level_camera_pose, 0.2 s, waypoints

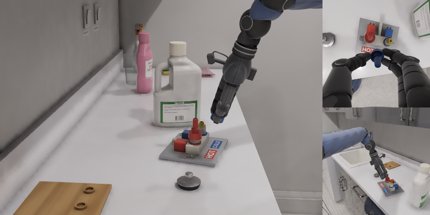R 162 340 1059, -27 95 18, 23 -11 97, 27, tips 0 -25 176, 15 24 178, -15 25 178. Base. Camera 469, 0 29 96, 100 0 0
R540585515473595518523489597027t500500500i500500500m500500500 B500500500

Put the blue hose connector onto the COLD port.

R535585522484598511516492598013t500518493i500486496m500485495
